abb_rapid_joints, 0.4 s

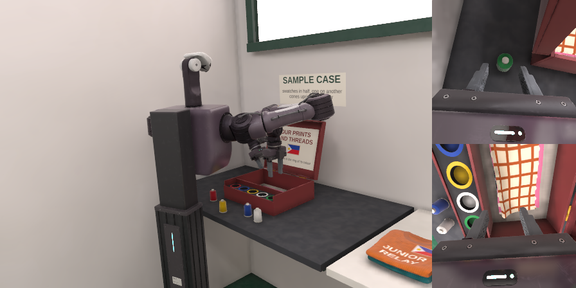R joints 124 67 -121 140 -80 8 91, 326 -244 147, 1 0 -100, 93 -36 1, 55. L joints 88 -3 -120 35 -46 51 44, 620 -65 70, -14 -54 -83, -97 24 1, 54. Torso joints 707. Base. Camera -1180 -888 653, 82 53 -21, 52 -85 -8
T_ROB_R: MoveAbsJ [123.9,66.6,-120.9,139.5,-80.5,8.3,91.2], vmax, fine, tool0;
T_ROB_R: g_MoveTo 55.1;
T_ROB_L: MoveAbsJ [88.3,-3.3,-119.7,34.8,-46.2,50.9,43.7], vmax, fine, tool0;
T_ROB_L: g_MoveTo 54.5;
Set_torso [706.6];
Set_base [0.0,0.0,0.0];

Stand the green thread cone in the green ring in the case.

T_ROB_R: MoveAbsJ [123.9,66.5,-120.8,139.5,-80.4,8.3,91.3], vmax, fine, tool0;
T_ROB_L: MoveAbsJ [84.0,-7.8,-121.8,28.9,-43.1,51.0,45.0], vmax, fine, tool0;
Set_base [-0.1,-0.1,0.0];
